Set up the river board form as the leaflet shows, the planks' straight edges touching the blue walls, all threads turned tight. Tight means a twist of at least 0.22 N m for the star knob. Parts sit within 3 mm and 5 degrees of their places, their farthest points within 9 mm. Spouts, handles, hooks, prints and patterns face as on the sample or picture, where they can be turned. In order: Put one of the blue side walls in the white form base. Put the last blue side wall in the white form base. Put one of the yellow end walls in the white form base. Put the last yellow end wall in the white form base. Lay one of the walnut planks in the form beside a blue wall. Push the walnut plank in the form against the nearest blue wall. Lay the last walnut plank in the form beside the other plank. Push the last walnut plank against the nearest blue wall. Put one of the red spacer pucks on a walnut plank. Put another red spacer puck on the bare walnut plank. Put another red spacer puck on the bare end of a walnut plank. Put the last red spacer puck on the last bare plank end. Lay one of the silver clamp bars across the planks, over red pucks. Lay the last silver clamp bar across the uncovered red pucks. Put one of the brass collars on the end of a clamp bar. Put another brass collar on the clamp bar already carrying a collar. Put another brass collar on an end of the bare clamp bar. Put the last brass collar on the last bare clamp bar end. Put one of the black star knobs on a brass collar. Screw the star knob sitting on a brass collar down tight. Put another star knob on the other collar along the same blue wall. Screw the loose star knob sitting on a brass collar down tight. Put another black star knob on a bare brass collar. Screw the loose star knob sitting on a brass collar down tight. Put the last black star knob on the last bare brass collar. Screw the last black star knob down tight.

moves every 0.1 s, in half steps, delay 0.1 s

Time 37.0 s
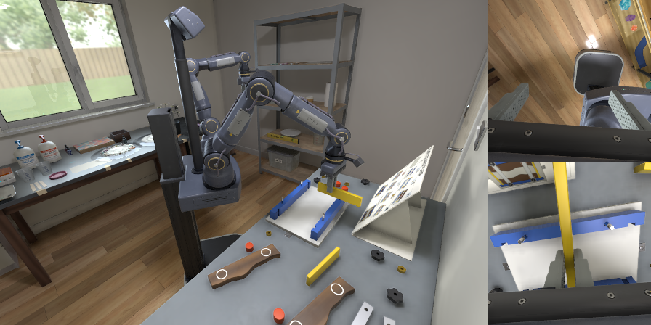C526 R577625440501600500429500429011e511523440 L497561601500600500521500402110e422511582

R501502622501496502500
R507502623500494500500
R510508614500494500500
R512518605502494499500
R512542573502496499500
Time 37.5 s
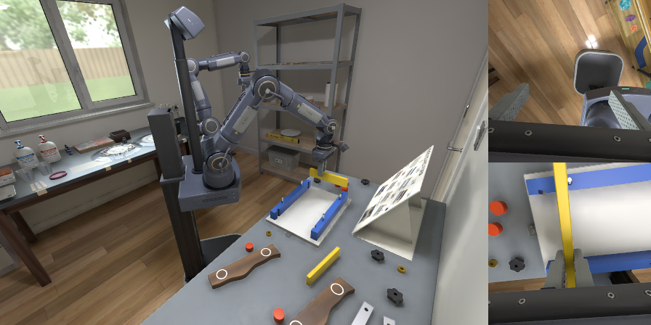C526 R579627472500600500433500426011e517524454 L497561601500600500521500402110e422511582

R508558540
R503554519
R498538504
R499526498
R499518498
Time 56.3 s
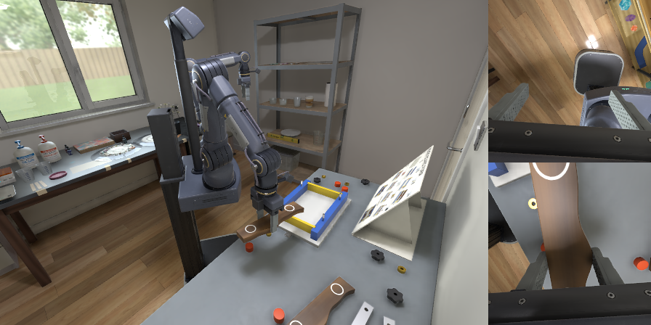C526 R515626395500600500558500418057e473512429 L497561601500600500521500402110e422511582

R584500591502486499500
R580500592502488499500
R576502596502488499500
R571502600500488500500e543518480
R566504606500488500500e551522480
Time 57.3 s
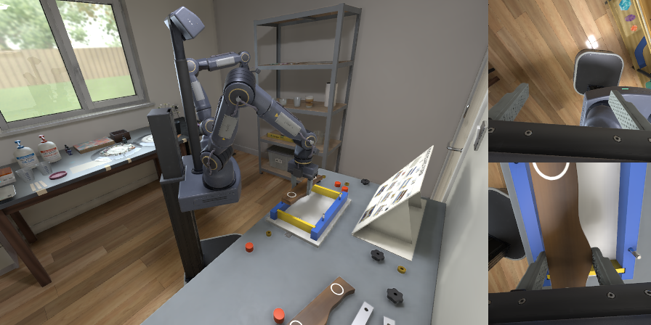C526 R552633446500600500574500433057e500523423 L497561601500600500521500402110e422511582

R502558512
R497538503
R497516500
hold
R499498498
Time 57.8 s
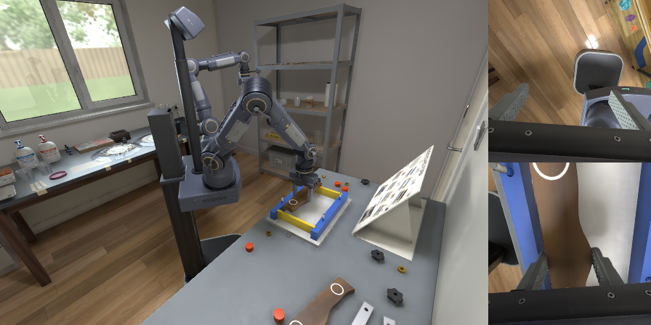C526 R553644448500600500575500434057e507528423 L497561601500600500521500402110e422511582

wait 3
R497500500
R496508498
R496524498
R497538500
R498544501
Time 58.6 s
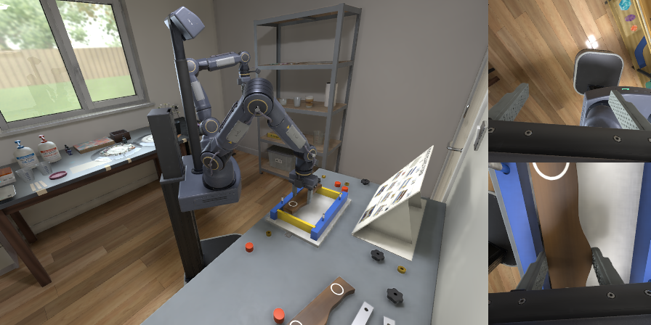C526 R553648448500600500575500434057e510530423 L497561601500600500521500402110e422511582

R497538500
R499526498
R497514500499500498510
R498504501499500498506
hold
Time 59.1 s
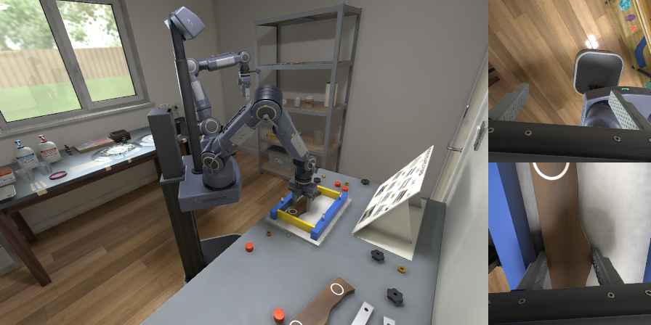C526 R553656448500600500575499434058e514533423 L497561601500600500521500402110e422511582

hold
R497498500
hold
hold
hold
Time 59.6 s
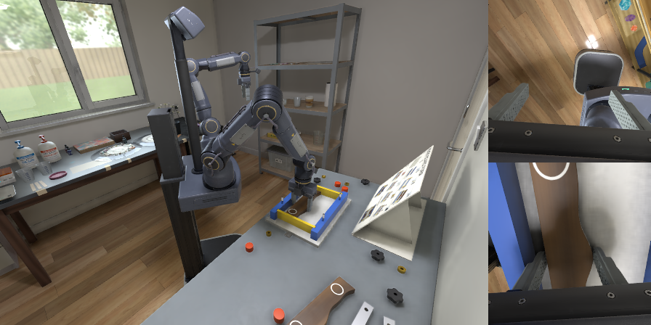C526 R553656448500600500575499434063e514533423 L497561601500600500521500402110e422511582

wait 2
R497482500
R499466498
R500464497
R506474495500500500460
R520486483500500500460
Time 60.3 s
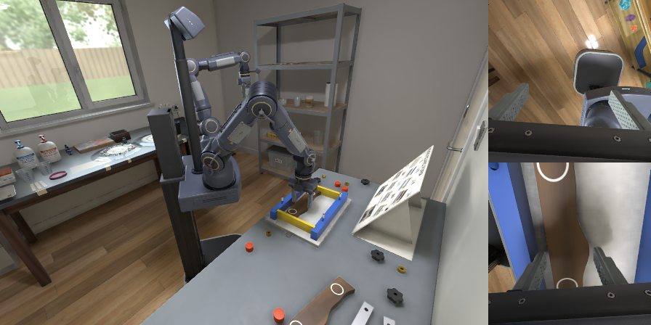C526 R554650447501600500575499434063e510530423 L497561601500600500521500402110e422511582

R532496470500500500460
R533504467501500502460
R528506474500500500460
R514504486
R503502495
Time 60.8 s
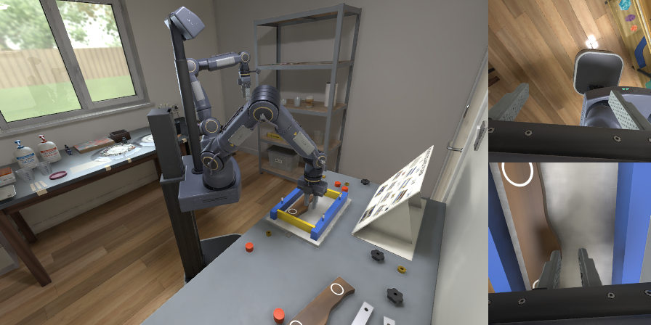C526 R561650441500600500575500434002e512534420 L497561601500600500521500402110e422511582

R499512498e506512492
R498524501
R492524506
R485516513
R477508517
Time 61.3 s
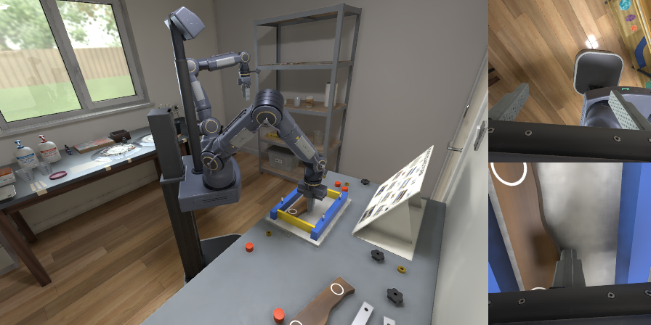C526 R560655442500600500575500434000e515536420 L497561601500600500521500402110e422511582

R477502517
R482500515
R488498510
R492498506
R496498501
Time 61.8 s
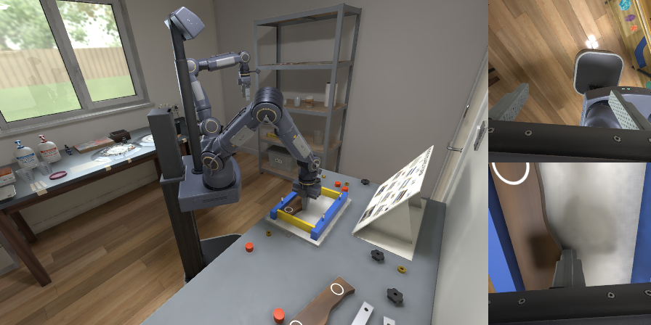C526 R556656445501600499575499434000e514535422 L497561601500600500521500402110e422511582

R502498496
R506496492
R506496495
R503498497
hold
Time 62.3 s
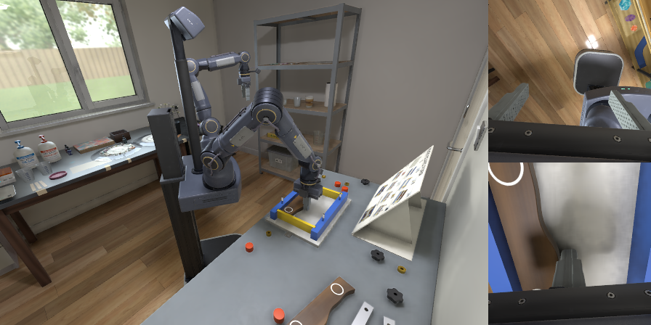C526 R558655444500600500575500434000e515535421 L497561601500600500521500402110e422511582

hold
R497482500
R497462497
R496436493
R493418482500502500540
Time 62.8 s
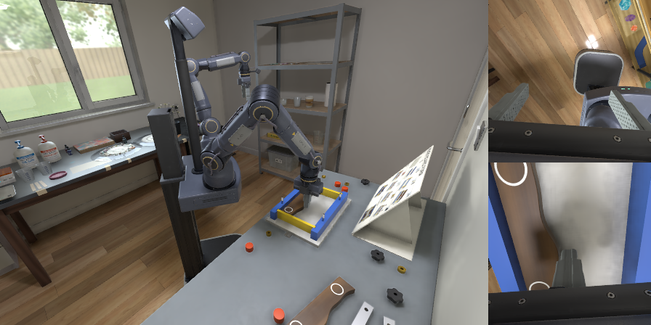C526 R558647443500600500575499434000e509531421 L497561601500600500521500402110e422511582

R485426455500504500540
R479446426500504500540
R473468400501506502540
R470486384501508502540
R472494377500508500540
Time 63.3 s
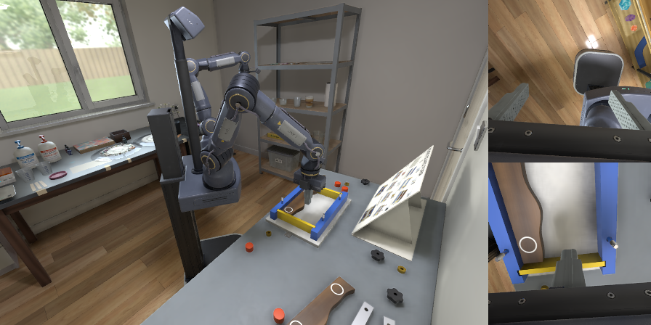C526 R552635422500600500571500430000e494524418 L497561601500600500521500402110e422511582

R472496377499508498540
R472500377500508500540
R474502378500506500540
R475502377498506501537e489522465
R477502376497508500500
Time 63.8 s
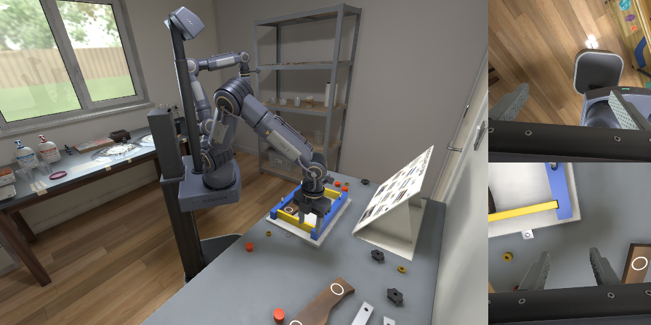C526 R545635387500600500566500425068e489527410 L497561601500600500521500402110e422511582

R476502379499508498500
R476504379500508500500
R477506376500508500500
R476508379499506498500
R477518383497506500500
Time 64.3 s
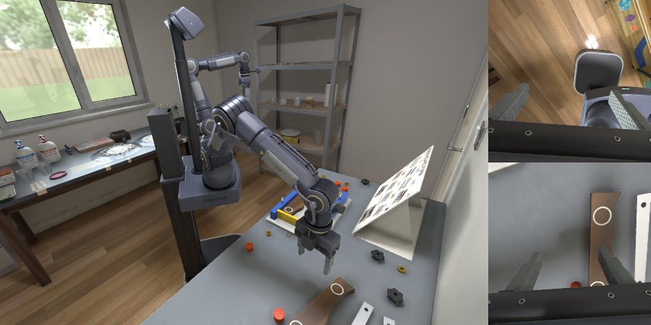C526 R539636353500600501561500421076e489538399 L497561601500600500521500402110e422511582

R481532396498506501500
R487554425500506500500
R492568457
R496560483
R498540494497500500500
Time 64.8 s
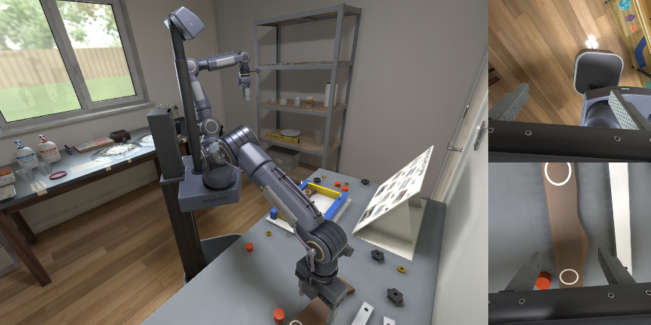C526 R536651335500600501558501418076e492556389 L497561601500600500521500402110e422511582

R498518501
hold
hold
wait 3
R500496503
hold
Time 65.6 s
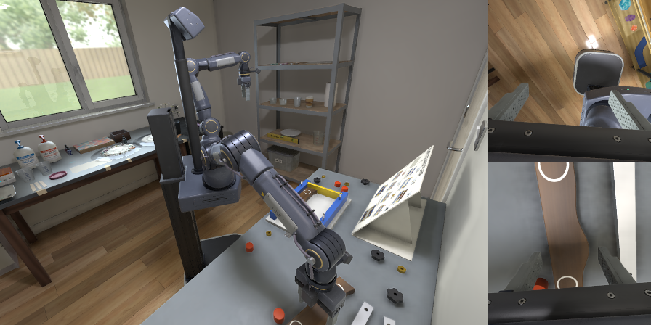C526 R536653335500600500558500418076e493557388 L497561601500600500521500402110e422511582

hold
hold
R498510501
R497520503
R498526504
R498524501500502500460
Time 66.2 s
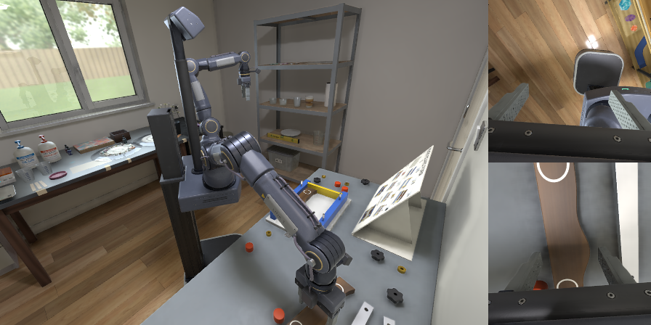C526 R536656336500600500558500418076e493559388 L497561601500600500521500402110e422511582

R498514501500502500460
R498506501500500500460
hold
R498498501499500498460
R498498501499500498460
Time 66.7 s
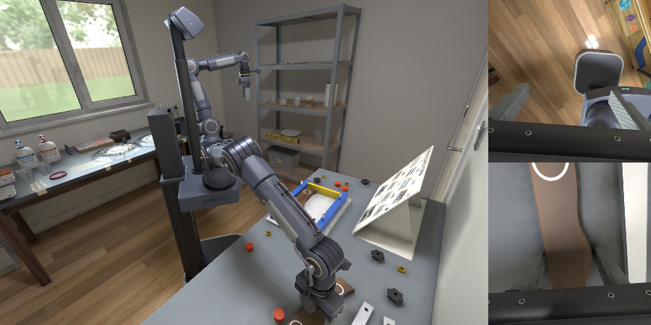C526 R536660336500600500557500418058e493560387 L497561601500600500521500402110e422511582

R498498501500500500490
R498498501500500500490
R498498501500500500490
hold
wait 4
R500484503
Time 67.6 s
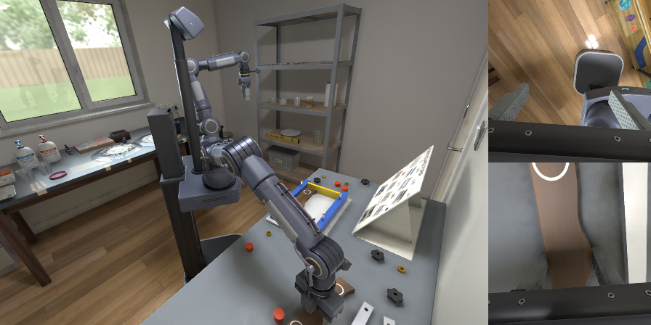C526 R536660336500600500557500418057e494560387 L497561601500600500521500402110e422511582

R500464506500502500500
R502432512500508500500e486458514
R504408520499514498500
R511396538500528500500
R518402558502542499500
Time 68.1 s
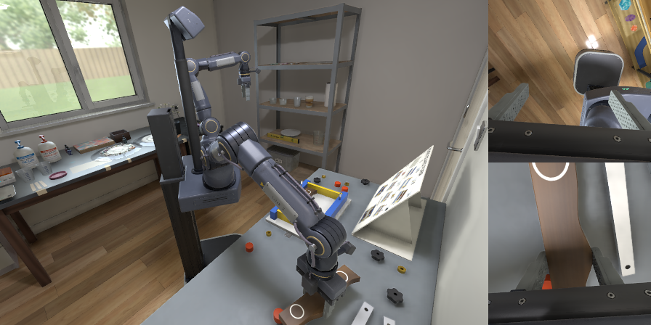C526 R538642340500600499547499412057e491547393 L497561601500600500521500402110e422511582

R526422580502558499500
R529442596500572500500
R534464605501578502500
R532478606500580500500
R532488606502580499500
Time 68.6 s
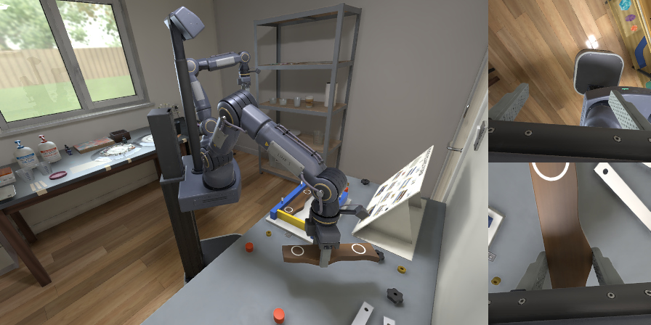C526 R546628366500600499482499402057e493530408 L497561601500600500521500402110e422511582

R532492604502578499500
R534496605502580499500
R533498608500582500500
R532498606500580500500
R534498605502580499500
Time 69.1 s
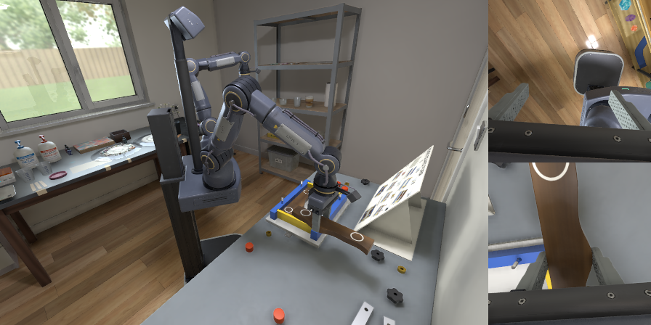C526 R556628395500600499420499440057e497524420 L497561601500600500521500402110e422511582

R534496605502580499500e516492528
R534496605500580500500
R532498604500580500500
R532498604502580499500
R531500605502578499500
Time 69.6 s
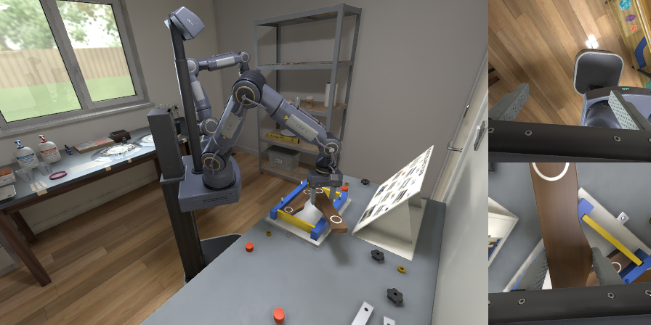C526 R565628423499600500401499512057e503522429 L497561601500600500521500402110e422511582

R531504602500578500500
R528516592500570500500
R523530574499556498500
R515550545500536497500
R505562522502520499500
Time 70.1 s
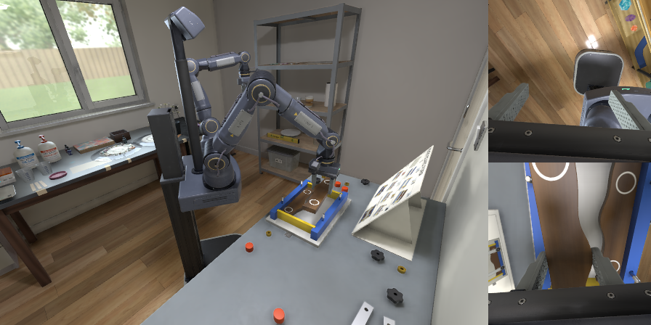C526 R573635445500600500422500563057e513525440 L497561601500600500521500402110e422511582

R501556507
R500536500
R497516500
R497502500
hold
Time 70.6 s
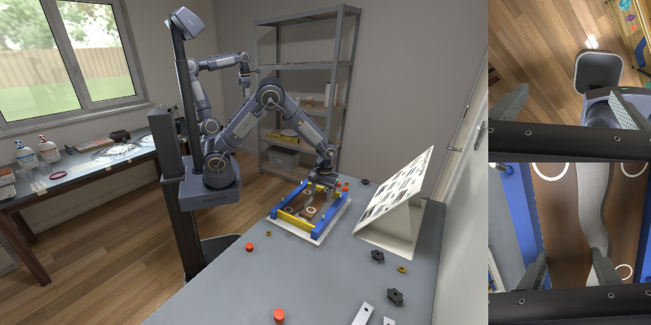C526 R573644446500600500425500566057e519529441 L497561601500600500521500402110e422511582

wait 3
R499498498498502501500
hold
R497498500500500500500
hold
hold
